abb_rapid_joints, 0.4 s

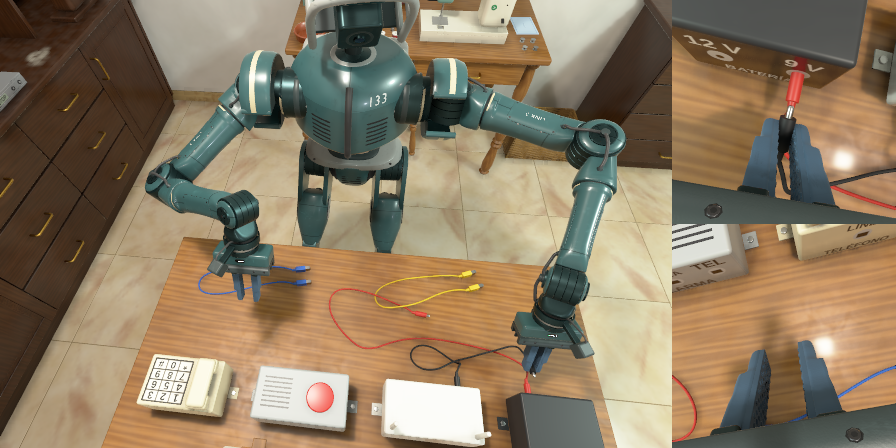R joints 60 40 -51 115 -127 103 56, 497 -183 148, 42 0 -91, 0 -100 0, 24. L joints 100 66 -116 88 -98 47 26, 564 425 72, 47 0 -88, 0 -100 0, 11. Torso joints 350. Base. Camera 789 52 888, -55 -8 -83, -10 99 -2
T_ROB_R: MoveAbsJ [59.9,40.4,-50.8,114.8,-127.1,102.7,55.9], vmax, fine, tool0;
T_ROB_R: g_MoveTo 23.6;
T_ROB_L: MoveAbsJ [99.6,66.5,-115.7,88.1,-97.8,47.4,26.4], vmax, fine, tool0;
T_ROB_L: g_MoveTo 10.7;
Set_torso [350.4];
Set_base [0.0,0.0,0.0];

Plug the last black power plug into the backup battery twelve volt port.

T_ROB_R: MoveAbsJ [59.8,40.4,-50.8,114.8,-127.1,102.7,55.9], vmax, fine, tool0;
T_ROB_L: MoveAbsJ [99.6,66.5,-115.7,88.2,-97.9,47.5,26.5], vmax, fine, tool0;
T_ROB_L: g_MoveTo 0.0;
Set_base [-0.1,8.4,0.0];
